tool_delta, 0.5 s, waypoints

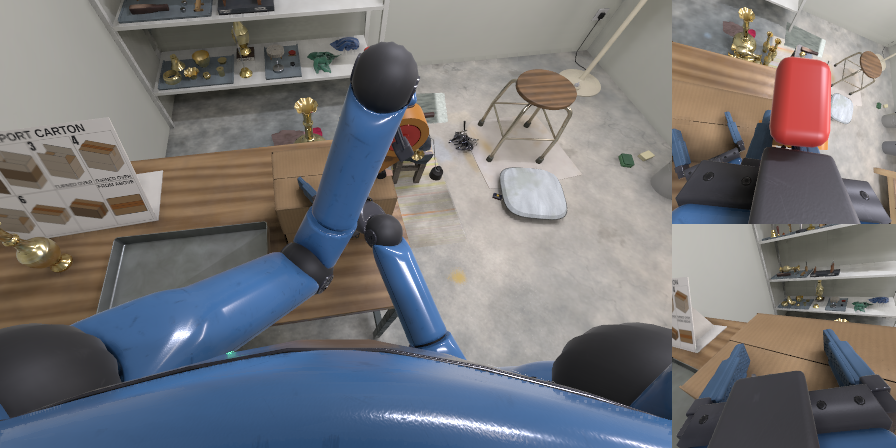R -36 582 448, -58 18 79, 81 0 59, 94. L 83 396 464, 12 73 67, 97 -23 7, 26. Base. Head 0 62. Camera 806, 0 88 47, 100 0 0

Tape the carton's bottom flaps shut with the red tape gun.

R498502495503496500460 L501491503500499499474 B500500500
